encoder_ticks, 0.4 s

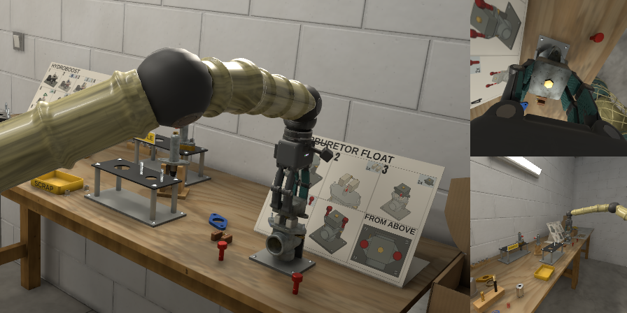R joints 122 24 48 68 -52 -78 -80, 929 -205 160, 1 1 -100, -94 -33 -1, 57. Torso joints 564. Base. Camera 116 -1130 595, 55 79 -27, 83 -55 9
3432,2322,2593,2818,1453,1161,1134,57,564,0,0,2048

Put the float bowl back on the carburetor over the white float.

3426,2324,2588,2828,1450,1175,1133,49,564,0,0,2048
